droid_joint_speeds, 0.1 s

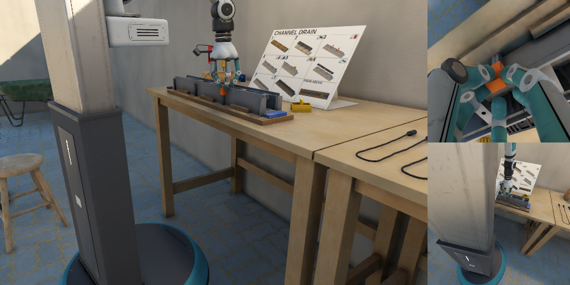R joints 24 25 138 -1 16 -15, 375 -143 948, 2 -1 -100, 99 -15 2, 30, tips 0 -20 147, 16 -5 150, 15 20 147, -14 20 147, -16 -6 150. Torso joints 804. Base. Camera -383 -900 1100, 64 69 -34, 73 -68 -1

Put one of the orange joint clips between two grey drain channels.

[0.00, 0.02, 0.00, 0.00, -0.02, 0.00, 0.81, 0.000, 0.000, 0.000, 0.000, 0.000, 0.000, 0.000, 0.000, 0.000, 0.000, 0.000, 0.000, 0.000, 0.000, 0.000, 0.000, 0.000, 0.000, 0.00]
